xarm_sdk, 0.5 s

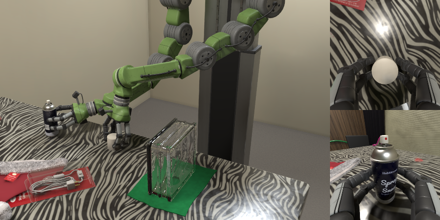R 640 -468 814, 72 -68 -17, -69 -73 0, 45, tips 19 -30 146, 18 31 146, -18 31 146, -18 -30 146. L 599 -187 776, 24 -10 -97, -40 -92 0, 46, tips 19 31 146, 18 -31 146, -18 -32 146, -18 31 146. Camera 1542 574 1471, -79 -45 -43, -49 87 -1
right.set_servo_cartesian([640.3, -467.9, 814.4, -179.4, -80.2, -44.1])
right.set_gripper_position(302)
right.move_thumb(18.6, -29.9, 145.7)
right.move_index(18.4, 30.9, 145.8)
right.move_middle(-18.4, 31.1, 145.9)
right.move_ring(-18.4, -30.4, 145.7)
left.set_servo_cartesian([598.6, -187.1, 776.1, -179.9, -15.0, -23.5])
left.set_gripper_position(310)
left.move_thumb(19.3, 30.6, 145.6)
left.move_index(18.4, -31.4, 146.4)
left.move_middle(-18.4, -31.9, 146.2)
left.move_ring(-18.4, 31.4, 146.0)

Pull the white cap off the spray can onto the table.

right.set_servo_cartesian([640.7, -467.8, 809.1, -179.1, -80.1, -44.3])
right.set_gripper_position(203)
right.move_thumb(18.6, 2.2, 132.6)
right.move_index(18.4, -16.3, 122.5)
right.move_middle(-18.4, -16.3, 122.5)
right.move_ring(-18.4, 16.1, 122.5)
left.set_servo_cartesian([598.8, -187.1, 836.1, -179.9, -15.0, -23.5])
left.set_gripper_position(452)
left.move_thumb(18.5, 41.9, 146.5)
left.move_index(18.4, -41.4, 146.4)
left.move_middle(-18.4, -40.9, 146.2)
left.move_ring(-18.4, 41.4, 146.0)
